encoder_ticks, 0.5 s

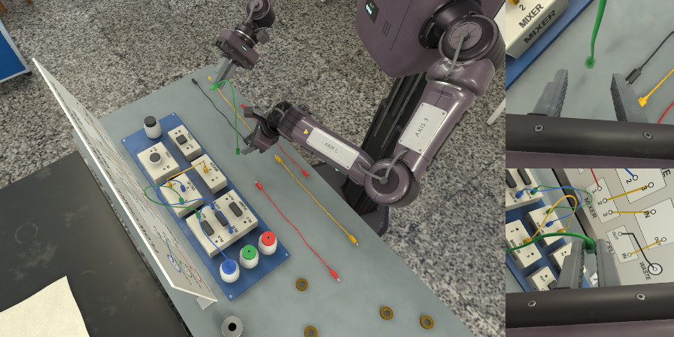R joints 69 57 -84 125 -22 -34 31, 535 -40 351, 70 51 -50, 64 -16 75, 12. L joints 45 34 -84 101 -31 -47 87, 467 3 102, 46 -28 -84, -52 -85 0, 46. Torso joints 920. Base. Camera 646 650 1046, -15 -50 -85, -96 28 1
2833,2698,1095,3468,1794,1659,2397,12,2563,2439,1097,3200,1696,1517,3038,46,920,0,0,2048

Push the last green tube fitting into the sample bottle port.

2833,2698,1095,3468,1793,1660,2397,0,2558,2399,1078,3120,1745,1548,2996,46,920,0,0,2048
